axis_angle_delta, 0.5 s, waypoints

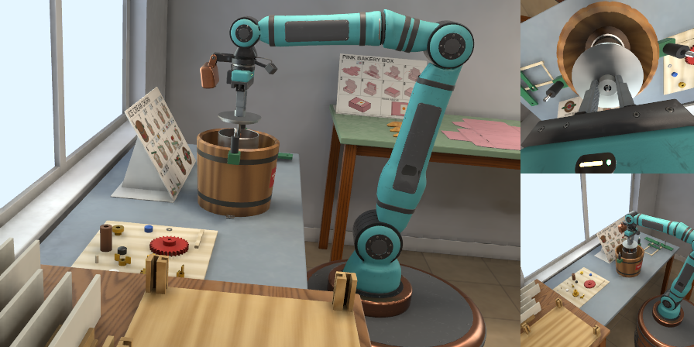R 500 39 285, -1 0 -100, -4 100 0, 29. Base. Camera 168 1664 645, 15 -94 -31, -98 -18 8

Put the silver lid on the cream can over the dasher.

position: -0.1 0.0 -3.3; gripper: 0.0
